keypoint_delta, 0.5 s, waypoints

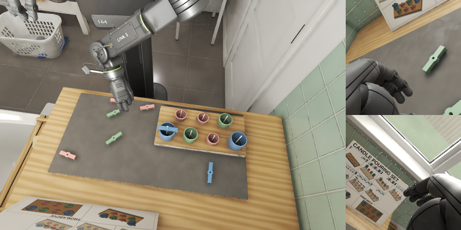R -194 205 325, -5 99 -10, -21 -11 -97, 81, tips 13 -10 103, 18 89 104, 3 90 105, -11 90 102, -24 88 86. L -149 631 382, 0 100 0, -45 0 89, 22, tips 12 -22 105, 20 -57 106, 5 -56 105, -8 -34 55, -18 -33 50. Base. Camera 713, 5 87 48, 100 -6 0

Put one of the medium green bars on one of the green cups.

R500500500 L479536512495499502503499496t500501500i500500500m500499500r500501500l500500500 B500500500
